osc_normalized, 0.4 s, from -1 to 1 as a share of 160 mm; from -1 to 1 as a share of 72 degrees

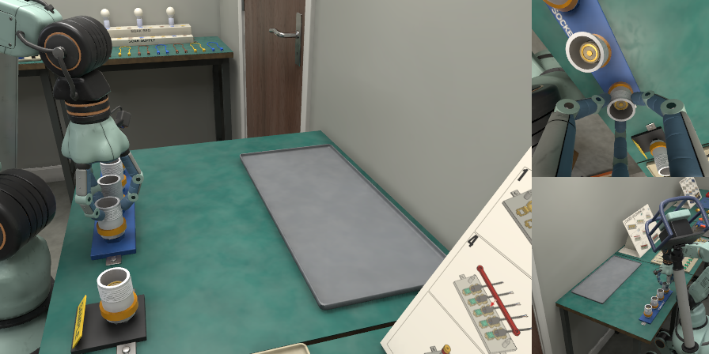R 148 -35 76, 0 0 -100, 55 -84 0, 34, tips 0 -24 146, 22 13 146, -22 13 146. Base. Camera 237 -691 444, 23 86 -46, 97 -26 0

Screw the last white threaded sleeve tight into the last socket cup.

[0.010, 0.003, -0.003, 0.001, 0.005, -0.678, 0.74, 0.000, 0.000, 0.000, 0.000, 0.000, 0.000, 0.000, 0.000, 0.000, 0.000, 0.000, 0.000]
